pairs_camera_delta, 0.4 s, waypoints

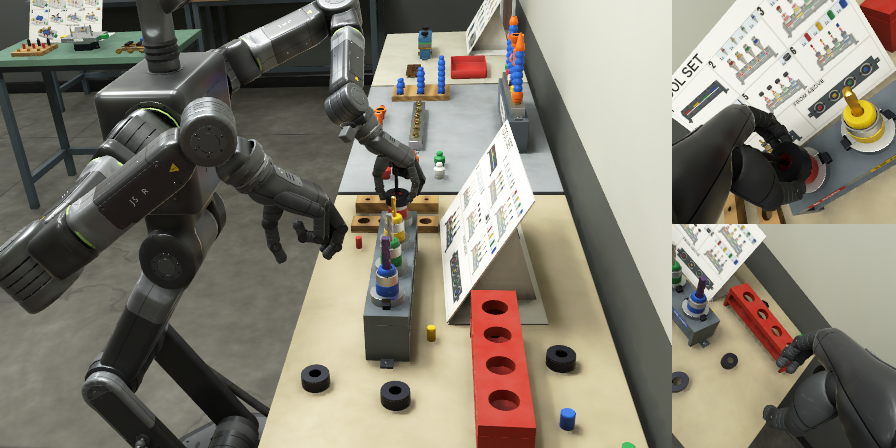R -45 37 998, 6 88 47, 98 -15 16, 48, tips 15 15 124, 24 78 125, 6 79 126, -10 41 66, -21 39 60. L 132 -63 1541, 6 88 47, -98 -4 20, 43, tips 17 -17 125, 24 -74 125, 6 -74 125, -9 -40 58, -21 -39 53. Base. Camera 832, -7 -88 -46

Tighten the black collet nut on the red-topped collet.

R: position x=+0 y=+0 z=+0 grip=+1 thumb thumb_x=+0 thumb_y=+0 thumb_z=+0 index index_x=+0 index_y=+0 index_z=+0 middle middle_x=+0 middle_y=+0 middle_z=+0 ring ring_x=+0 ring_y=+0 ring_z=+0 little little_x=+1 little_y=+0 little_z=+0 | L: position x=+0 y=+0 z=+0 rotation rx=+2.1 ry=+35.1 rz=+18.6 grip=-15 thumb thumb_x=-2 thumb_y=-14 thumb_z=-2 index index_x=+0 index_y=+5 index_z=+0 middle middle_x=+0 middle_y=+6 middle_z=-2 ring ring_x=-1 ring_y=-1 ring_z=-2 little little_x=+0 little_y=-1 little_z=-1 | base forward=+0 left=+0 turn_left=+0.0
